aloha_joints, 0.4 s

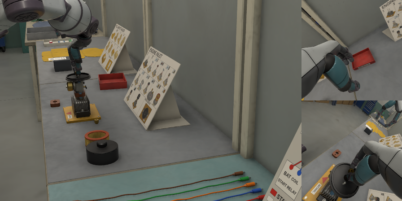R joints 155 45 -125 115 -41 45 125, 593 -66 202, 0 0 -100, -14 99 0, 2, tips 22 43 152, 24 76 155, 9 54 81. L joints 93 74 -33 127 74 -93 44, 608 359 314, 0 0 -100, -100 0 0, 70, tips 21 -13 153, 34 -103 155, 9 -103 154. Torso joints 385. Base. Camera 381 -1827 628, 28 91 -31, 95 -31 -3
[1.618, 1.287, -0.573, 2.219, 1.289, -1.632, 0.776, 0.59, 0.021, -0.013, 0.153, 0.034, -0.103, 0.155, 0.009, -0.103, 0.154, 2.705, 0.781, -2.185, 2.015, -0.714, 0.793, 2.186, 0.02, 0.022, 0.043, 0.152, 0.024, 0.076, 0.155, 0.009, 0.054, 0.081, 0.385, 0.000, 0.000, 0.000]

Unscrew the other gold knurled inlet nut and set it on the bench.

[1.620, 1.287, -0.572, 2.219, 1.291, -1.633, 0.776, 0.59, 0.022, -0.012, 0.153, 0.034, -0.103, 0.155, 0.009, -0.103, 0.154, 2.504, 0.612, -1.972, 1.772, -0.627, 1.412, 1.435, 0.00, 0.023, 0.053, 0.149, 0.025, 0.064, 0.151, 0.009, 0.056, 0.078, 0.384, 0.000, 0.000, 0.000]
